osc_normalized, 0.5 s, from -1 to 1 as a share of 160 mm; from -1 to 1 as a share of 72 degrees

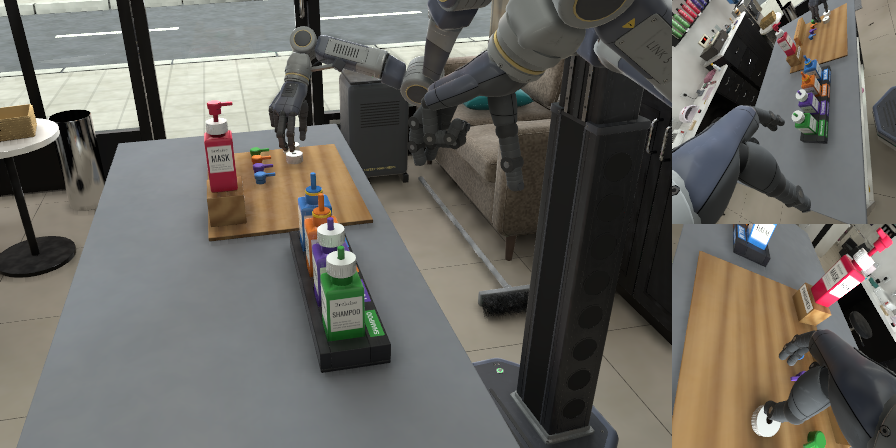R 408 -413 82, -1 1 -100, 61 79 0, 61, tips 15 9 124, 24 85 125, 6 84 125, -10 40 66, -22 39 59. L 381 447 351, 0 0 -100, -48 87 0, 96, tips 15 12 123, 23 -106 124, 6 -106 125, -10 -40 66, -21 -39 60. Base. Camera 683 1043 627, -22 -86 -46, -96 26 -3

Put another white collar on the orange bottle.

[-0.031, -0.285, -0.141, -0.001, -0.003, -0.018, -0.26, 0.000, 0.000, 0.000, 0.000, 0.000, 0.000, 0.000, 0.000, 0.000, 0.000, 0.000, 0.000, 0.000, 0.000, 0.000, 0.001, -0.002, 0.000, 0.000, 0.000, 0.000, -1.00, 0.000, 0.000, 0.000, 0.000, 0.000, 0.000, 0.000, 0.000, 0.000, 0.000, 0.000, 0.000, 0.000, 0.000, 0.000, 0.000, 0.000, 0.000]
